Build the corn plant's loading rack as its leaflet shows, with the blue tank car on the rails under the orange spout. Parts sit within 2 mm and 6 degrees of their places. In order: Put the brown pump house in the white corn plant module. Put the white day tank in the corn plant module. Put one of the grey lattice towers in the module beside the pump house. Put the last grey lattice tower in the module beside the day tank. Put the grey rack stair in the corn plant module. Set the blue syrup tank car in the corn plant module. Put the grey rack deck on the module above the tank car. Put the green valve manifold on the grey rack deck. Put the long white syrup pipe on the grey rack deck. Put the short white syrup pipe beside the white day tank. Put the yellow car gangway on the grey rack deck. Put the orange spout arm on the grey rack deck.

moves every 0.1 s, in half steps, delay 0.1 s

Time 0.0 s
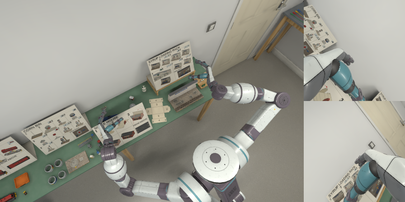C565 R563773442413522545543489589119t521486652i530630654m506630655e708792386 L418781353544510589589486458119t521513652i530370654m506370654e438876245

hold
R500496500 L500498500
R502490499e501488497 L500490500e501490497
R501480497e503474494 L502478499e502478495
R501470497e502462492 L503468496e501468493
R501462497e502452492 L501462497e501462493
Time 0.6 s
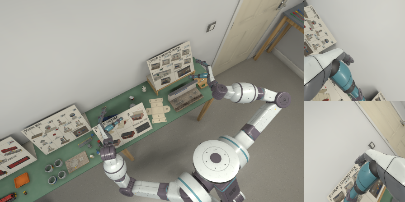C565 R563771442413522545543489589119t521486652i530630654m506630655e709790385 L418779353544510589589486457119t521513652i530370654m506370654e438874245

R502454499e503444489 L500456500e502454495
R502446499e502436487 L500446500e501446497
R500446500500500500500e502438487 L502446499e501448497
R500452500e501444490 L501450497501500502500e501452497
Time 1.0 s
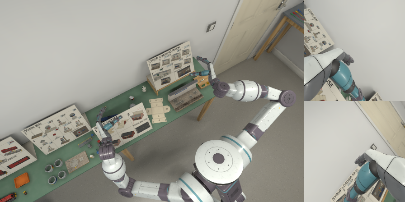C565 R564761441413522545543488589119t521486652i530630654m506630655e709779383 L418770353544510589589486457119t521513652i530370654m506370654e438864244

R500458500e502448492 L500458500e503458496
R500458500e502450492 L498458501e504456498
R500456500e502446492 L500454500e502454499
R500458500e502448492 L500456500e504456498
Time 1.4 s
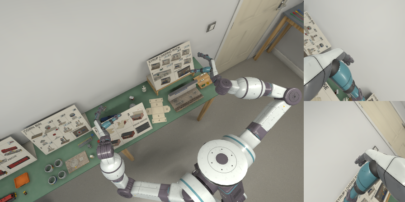C565 R564752441413522545543488589119t521486652i530630654m506630655e709768381 L418760353544510589589487457119t521513652i530370654m506370654e439855244

R502456499e502448492 L502456499e504454498
R502454499501500502500e502448492 L500456500e504456498
R502452499e502444492 L500454500e504454498
R500452500e500442491 L500452500e504452498
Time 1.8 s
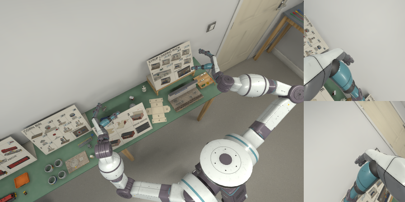C565 R564743441413522545543488589119t521486652i530630654m506630655e710757380 L419750353544510589589487457119t521513652i530370654m506370654e439845244

R500452500e501442493 L502452499e503452496
R500456500e501446493 L502456499e504454495
R502454499e501444490 L499454498e504454495
R502456499e501442490 L499454498e505454497
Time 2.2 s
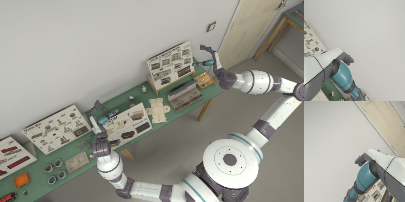C565 R564732441413521545543488589119t521486652i530630654m506630655e710742377 L419740353544510589589487457119t521513652i530370654m506370654e440833243

R501454497e501440490 L502452499e507452496
R501454497e501438490 L502450499e509450495
R502450499e501436490 L502452499501500502500e510450493
R502452499e501434488 L502452499e510450493
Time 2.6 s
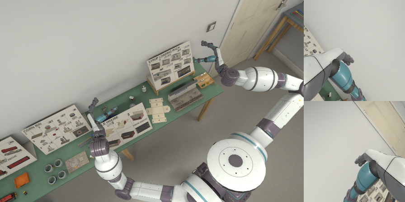C565 R564722440413521545543488589119t521486652i530630654m506630655e710730375 L419729352544509589589487457119t521513652i530370654m506370654e442823242

R502454499e501434486 L502454499e511450494
R502454499e501432486 L500454500e512450496
R502456499e500434487 L500458500e514452492
R500456500e500430487 L500456500e516450491
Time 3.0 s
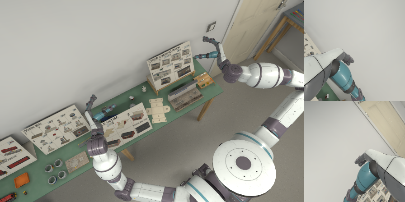C565 R564714440413521545543488589119t521486652i530630654m506630655e711720373 L419721352544509589589488457119t521513652i530370654m506370654e443815242

R500458500e499426485 L500458500e518450491
R498464501e496426484 L498464501e521452489
R496474502e494428485 L496476502499498498500e525458487
R496486505e493444490 L496490505e522470490
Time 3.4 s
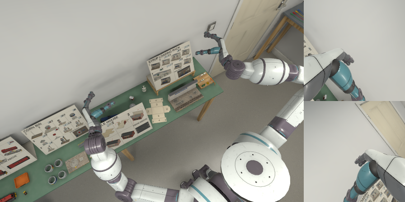C565 R564704441413521545543488589119t521486652i530630654m506630655e710702370 L419712352544509589589488457119t521513652i530370654m506370654e448803239

R496498505499500498500e493468495 L497502506497500499500e513484495
R495510507e492490502 L496514509497500499500
Re496500502
R501494502
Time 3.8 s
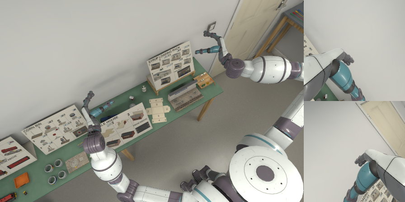C565 R563705441413522544543488590119t521486652i530630654m506630655e709698369 L418713353544510589589486457119t521514652i530370654m506370654e451801238

R504490498500500500500 L503488496500500500500
R504496495
hold
R502500499498500501500
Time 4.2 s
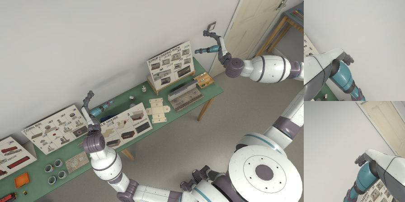C565 R563705442413523544543489590119t521486652i530630654m506630655e709698369 L418713354544510589589485458119t521514652i530370654m506370654e450801239

R502506504494500506500
R505514504488498511500e509512500
R509524504479496516500e514516497
R513528502473496521500e519520497
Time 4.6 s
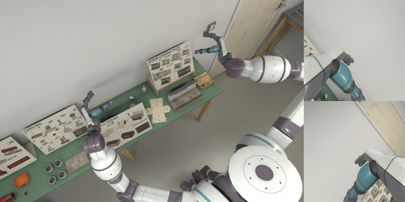C565 R563706442412521543543494590119t521486652i530630654m506630655e710699370 L418713354544510589589485458119t521514652i530370654m506370654e450801239

R514536501467496527500e521526498
R512542501461494532500e524532498
R510550501455492538500e526540497
R509552500447494545500e529546498
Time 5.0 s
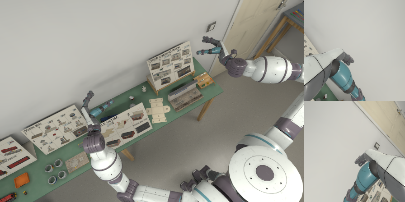C565 R566713442408514536538522590119t521486652i530630654m506630655e714704369 L418713353544510589589486458119t521514652i530370654m506370654e450801239

R509556495440494548500e529550498
R506552490434494554500e529554498
R501552486429494558500e528560501
R496550484423494564500e524564503
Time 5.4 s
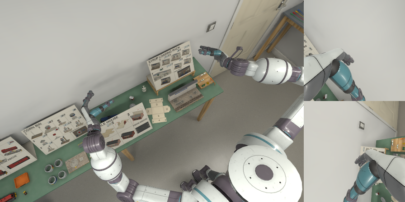C565 R567723441405494530519567572119t521486652i530630654m506630655e720715369 L418712354544510589589486458119t521514652i530370654m506370654e450801239

R492544481417494570500e524572503
R487542480409494572500e517576507
R482536480406494573500e512580509
R478528480400494576500e504576512
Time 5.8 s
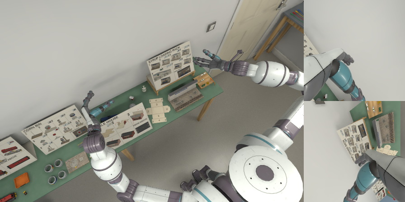C565 R566733438415467541469594513119t521486652i530630654m506630654e724735371 L418713354544510589589486458119t521514652i530370654m506370654e450801239

R474522482397494578500
R473518483392492578500
R470518487390490578500
R466516491387490577500e475596525
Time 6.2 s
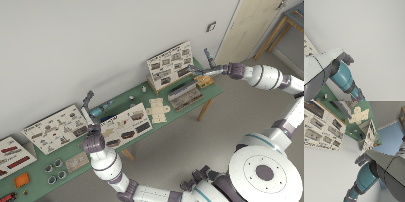C565 R563737436432463563430559459119t521486652i530630654m506630654e724746374 L418712353544510589589486458119t521514652i530370654m506370654e450801239

R459516495386488575500e462604532
R453516501386486575500e457598534
R449512502388486574500e448588535
R448532505385486569500e444582535
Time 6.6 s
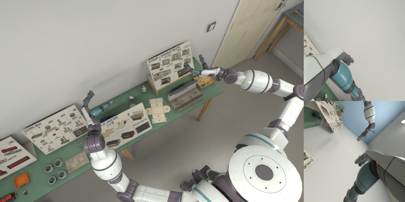C565 R555742436440493580428461442119t521486652i530630654m506630654e715767381 L418711353544510589589486458119t521514652i530370654m506370654e450801239

R446532506388486567500e438574533
R445540507393488562500e436564532
R439548505396490556500e431556532
R436556500398492550500e429548533
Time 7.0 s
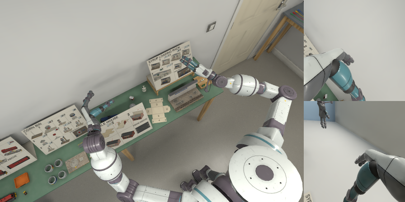C565 R545749437430520569460410486119t521486652i530630654m506630654e706778386 L418712353544510589589486458119t521514652i530370654m506370654e450801239

R434560495402494546500e428542532
R433566490408498540500e428534530
R434566483414500535500e428526527
R436570478420502529500e430520526
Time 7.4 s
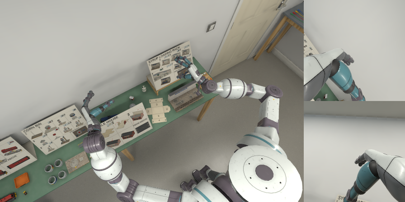C565 R531762435418535545491414550119t521486652i530630654m506630654e692786392 L418712354544510589589486458119t521514652i530370654m506370654e450801239

R440572473425504522500e432518525
R445568470432506516500e435512523
R451564467439506513500e441506521
R456558465448506510500e446502518
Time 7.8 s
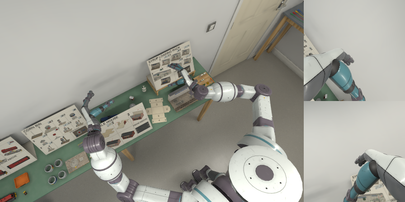C565 R517779428411538525506457590119t521486652i530630654m506630654e675791398 L418713354544510589589486458119t521514652i530370654m506370654e450801239

R463554465455506506500e451500515
R469548467461506503500e457498514
R476540472466506500500e463496511
R481534476474506498500e469496510
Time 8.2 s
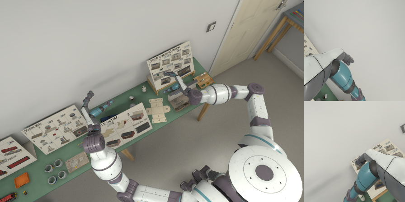C565 R510789421410540516512487598119t521486652i530630654m506630654e666791400 L418712353544510589589486458119t521514652i530370654m506370654e450801239

R486524483481504499500e477496508
R491518487486502499500e484496504
R496508493493502499500e492498502
hold
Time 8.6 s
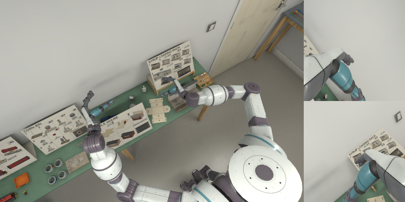C565 R507794417410542514515499599119t521486652i530630654m506630654e663791401 L418713354544510589589485458119t521514652i530370654m506370654e450801239

hold
hold
hold
R500500500
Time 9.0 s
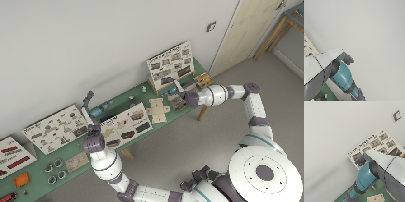C565 R507794417410542514515500599119t521486652i530630654m506630654e662790401 L418712353544510589589486458119t521514652i530370654m506370654e450801239

hold
Ri499500500m500497500
Ri497500500m500476497
Ri494500500m501443479
Ri493500499m502432451
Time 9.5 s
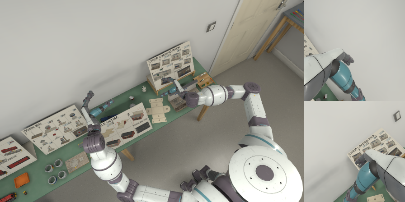C565 R507794417410542514515500599109t521486652i527630653m506602650e662790401 L418712353544510589589486458119t521514652i530370654m506370654e450801239

Rm502452445
Rm502480461
Rm501496484
Rm500499495
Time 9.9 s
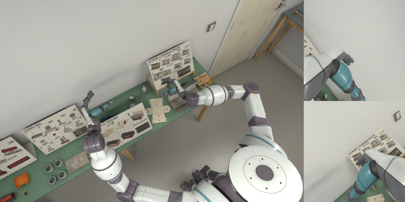C565 R507794417410542514515500599083t522486652i522626654m508554595e662790401 L418712353544510589589486458119t521514652i530370654m506370654e450801239

Rm500500498
R498502501499498498500
R491508505499496494500
R482518509501492488500e485506501
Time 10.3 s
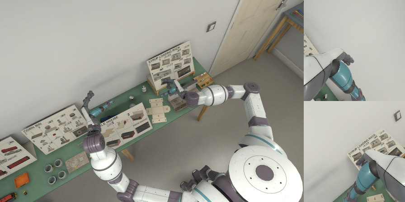C565 R507795417411543513514500599083t522486652i522626654m508554593e662790401 L418712353544510589589486458119t521514652i530370654m506370654e450801239

R471528513501488481500e478512501
R462538518501482477500e471514502
R456534519502478474500e465510503
R456540519502476474500e464512501
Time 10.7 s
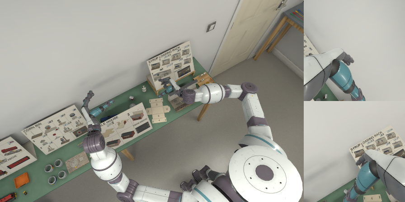C565 R501801420416555505504498600083t522486652i522626654m508554593e658792402 L418712353544510589589486458119t521514652i530370654m506370654e450801239

R457534516501474477500e462512502
R460528515501474481500e466510500
R465526510500476484500e469510501
R472514508501480490500e475506500
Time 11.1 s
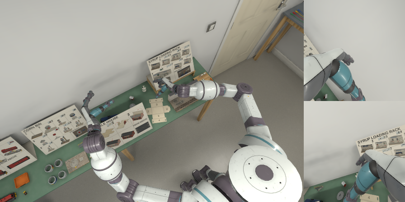C565 R492809422428568489484499599083t521486652i522626654m508554593e649795402 L418712353544510589589486458119t521514652i530370654m506370654e450801239

R482510505501486493500e483506498
R492506502
R497500499502498499500
hold
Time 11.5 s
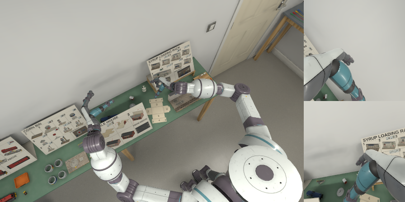C565 R489810422431571484477499597083t522486652i522626654m508554593e647795402 L418712353544510589589486458119t521514652i530370654m506370654e450801239

hold
hold
R488500507501496497500t500503501i499497501
R474500514502490492500t500506501i500493500
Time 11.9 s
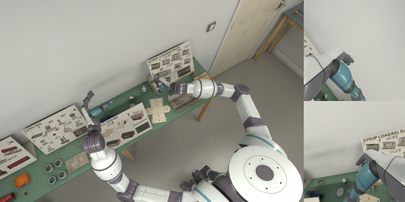C565 R489811422431571485477499597083t521486652i522625654m508554593e647795402 L418712353544510589589486458119t521514652i530370654m506370654e450801239

R453498523506484486500t500509501i500490500
R442498527507478480500t500510501i500490500
R434506529511476478500t500511500i500491500
R433514527514474479500t500511500i500490500
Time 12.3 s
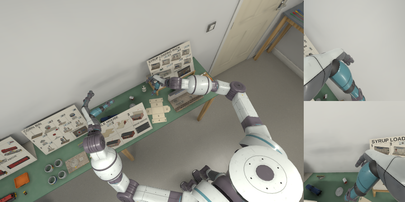C565 R478811427444580479462498593064t522499654i522612655m508554593e633789404 L418712353544510589589486458119t521514652i530370654m506370654e450801239

R432526521516474480500t500511500i500489500e420470502
R433530518519474481500t500510500i500490500
R433536515520474482500t500511500i500490500
R433538515520474482500t500510500i500490500
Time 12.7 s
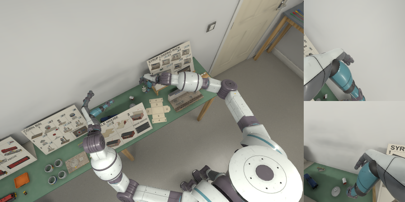C565 R467817431458588479446495584047t522510653i522600655m508554593e620785404 L418712354544510589589486458119t521514652i530370654m506370654e450801239

R433538515520474482500t500510500i500495500
R432538514520474482500t500499500i500499500
R432538514522474481500t500506499i501492499m500500498
R434540513522474481500t500499500i500498500m500500499
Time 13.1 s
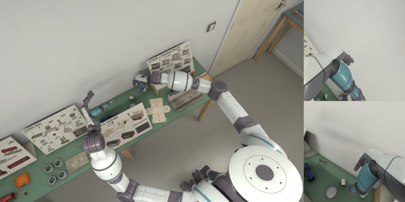C565 R454825434473595483430493571036t522518653i522594655m508554593e602782400 L418712354544510589589486458119t521514652i530370654m506370654e450801239

R434538513521474484500t500504500m500500501
R434540513521476484500t500504500i500498500m500500501
R439544513523476483500t500513498i501489498m500500497
R447548511523474483500t500502500i500501500m500501500
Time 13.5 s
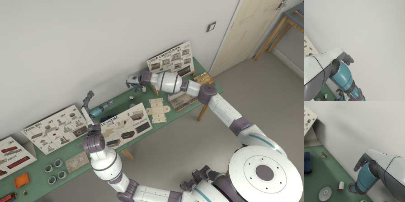C565 R441833436487599493417494556029t522523653i522590655m508554593e582779392 L418712354544510589589486458119t521514652i530370654m506370654e450801239

R459554508524474485500i499505500m500500501
R472560504526474489500
R488568499527474490500
R498574496526474493500e487526484
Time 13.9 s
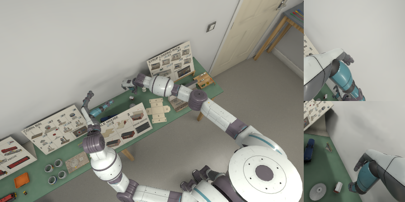C565 R434844438497600507407495538029t522524653i522592654m509554593e564778381 L418713353544510589589486458119t521514652i530370654m506370654e450801239

R503570496524476494500e497526490
R505564497521478493500e501528493
R505550497516482496500e502526495
R501534497512488496500e503518496
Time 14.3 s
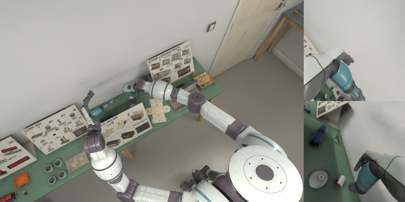C565 R435858438500597522402495520029t522524653i522592654m509554593e563784378 L418712354544510589589486458119t521514652i530370654m506370654e450801239

R500512500506494499500e501506497
R501508497
hold
hold
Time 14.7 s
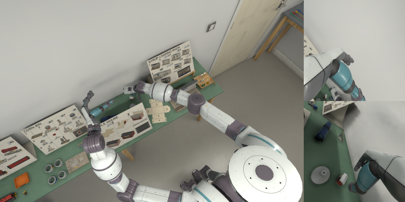C565 R435861438500597526401495516029t522524653i522592654m509554593e563786377 L418712353544510589589486458119t521514652i530370654m506370654e450801239

hold
hold
hold
hold
R505512493
